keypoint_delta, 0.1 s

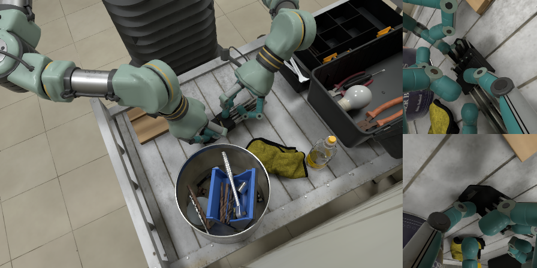R -62 620 291, 30 95 1, 72 -23 66, 10, tips 0 0 147, 17 10 108, -17 10 109. L -8 607 345, -63 65 -43, -27 33 90, 9, tips 0 0 146, 16 -10 108, -16 -10 109. Base. Camera 643, -11 90 43, 99 12 0

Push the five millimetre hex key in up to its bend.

R498493498498500497504498503t500500500i500500500m501500500 L499497499498507515505500490t500521509i500499500m500500500 B500500500
